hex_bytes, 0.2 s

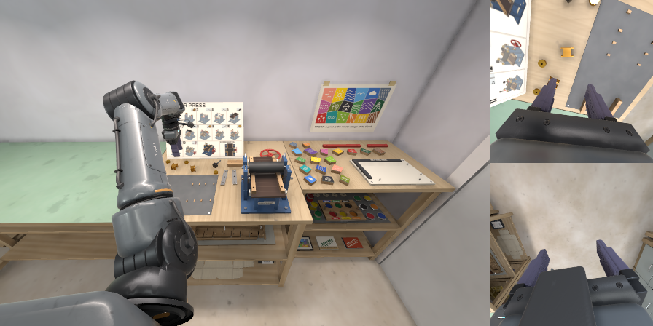R 298 343 -384, 0 100 0, 12 0 -99, 94. L -341 459 724, 0 100 0, 11 0 -99, 56. Base. Head 83 36. Camera 602, 0 59 80, 100 0 0

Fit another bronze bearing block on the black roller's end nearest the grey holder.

8008008008008008000006936E69547EA8019AE67F800800800800800
